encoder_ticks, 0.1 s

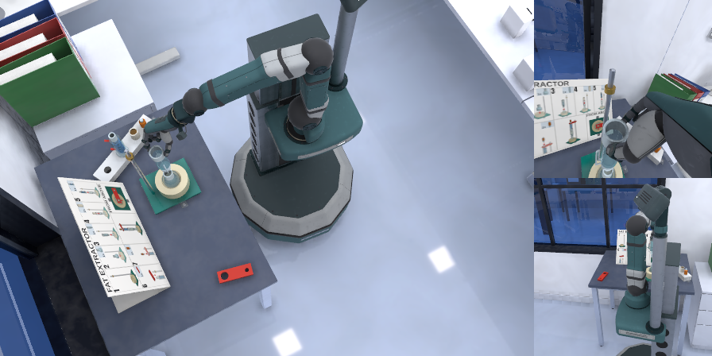R joints 96 -8 118 25 42, 39 -489 331, 37 -29 -88, -63 -78 -1, 24, tips 15 19 124, 15 72 126, 7 45 63. Torso joints 489. Base. Camera 791 -402 1959, -31 11 -94, 37 93 -1
3145,1953,3395,2333,2527,24,15,19,124,15,72,126,7,45,63,489,0,0,2048

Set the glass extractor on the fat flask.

3156,1960,3404,2317,2524,9,17,32,122,17,58,123,7,45,64,489,0,0,2048
